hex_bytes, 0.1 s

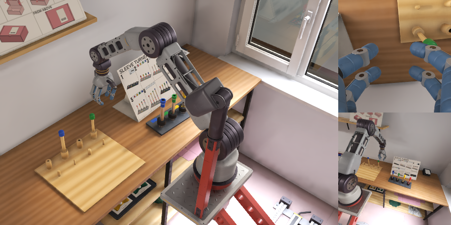R -234 1197 1466, 1 100 0, -70 1 -71, 40, tips 18 -28 147, 18 28 146, -18 28 146, -18 -28 146. Base. Camera 1425, 4 65 76, 100 -6 0

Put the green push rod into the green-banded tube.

7B88CF821800800800AE3800800800800800800800800800800800800800800800
